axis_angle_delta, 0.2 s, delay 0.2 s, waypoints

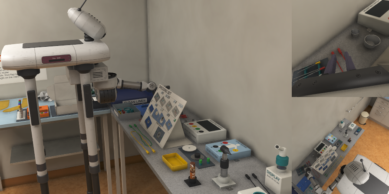R 769 235 79, 66 -42 -63, -53 -84 0, 26. Base. Camera -110 -1786 836, 30 91 -29, 95 -32 -3

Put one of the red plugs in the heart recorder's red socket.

position: 1.0 -0.5 -2.4; rotation: -0.14 -0.36 0.92 4.1
base: 0.0 0.0 0.0
